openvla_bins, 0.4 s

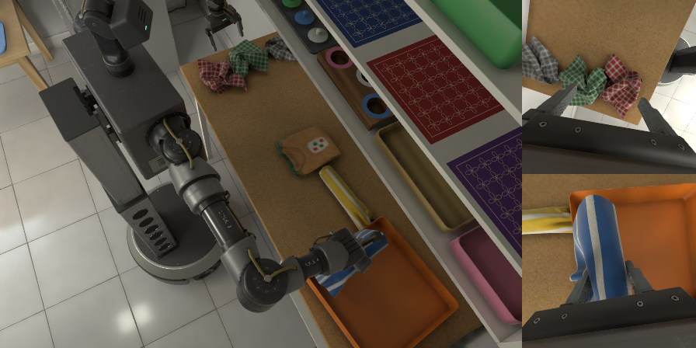R 303 261 1210, 36 30 88, 63 62 -47, 58. L -128 -514 1490, 16 52 84, -84 52 -16, 110. Base. Camera 2175, 2 -44 -90

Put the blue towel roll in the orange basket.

165 155 124 127 135 138 102 128 128 128 128 128 128 254 128 128 128
